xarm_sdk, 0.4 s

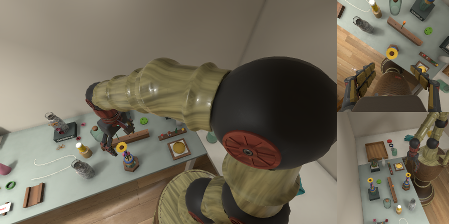R 404 120 339, 0 1 -100, 36 -93 0, 108. Camera 36 148 938, 50 -37 -78, -59 -81 0
arm.set_servo_cartesian([404.2, 120.5, 339.1, -179.7, -0.2, 20.8])
arm.set_gripper_position(695)

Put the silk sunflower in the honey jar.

arm.set_servo_cartesian([370.1, 110.1, 374.7, -179.7, 0.1, 20.8])
arm.set_gripper_position(849)
